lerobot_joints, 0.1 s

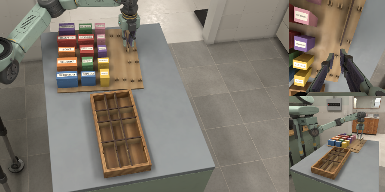R joints -54 105 77 79 -103 -105 53, 776 126 983, 0 -1 -100, 99 15 0, 18. Torso joints 607. Base. Camera 462 -1129 2136, 21 61 -76, 97 -23 8
{"j1.pos": -54.2, "j2.pos": 104.7, "j3.pos": 76.5, "j4.pos": 79.0, "j5.pos": -103.0, "j6.pos": -105.4, "j7.pos": 52.9, "grip.pos": 15, "t1.pos": 606.7, "forward.pos": 0.0, "left.pos": 0.0, "turn_left.pos": 0.0}

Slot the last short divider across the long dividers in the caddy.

{"j1.pos": -55.2, "j2.pos": 104.6, "j3.pos": 78.4, "j4.pos": 74.0, "j5.pos": -101.4, "j6.pos": -105.0, "j7.pos": 70.5, "grip.pos": 15, "t1.pos": 607.2, "forward.pos": 0.0, "left.pos": 0.1, "turn_left.pos": 0.0}
